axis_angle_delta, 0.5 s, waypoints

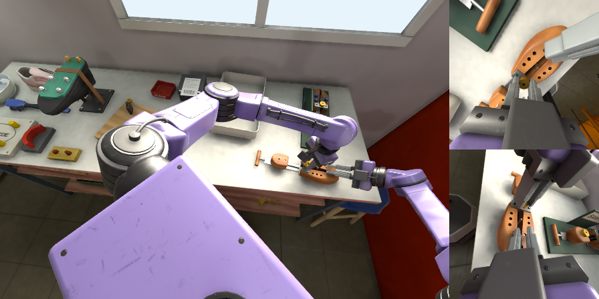R 567 -12 58, -24 80 -55, 63 56 54, 13. L 519 57 68, 0 0 -100, -44 -90 0, 22. Base. Head 48 61. Camera 90 48 701, 32 36 -88, 75 -66 0

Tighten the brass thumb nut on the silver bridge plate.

right position: -0.1 0.1 -0.9; rotation: -0.97 -0.09 0.25 0.9; gripper: 1.4
left position: 0.2 0.0 -0.2; rotation: 0.00 0.00 -1.00 74.2; gripper: 0.0
base: 0.0 0.0 0.0
head: -0.1 0.0
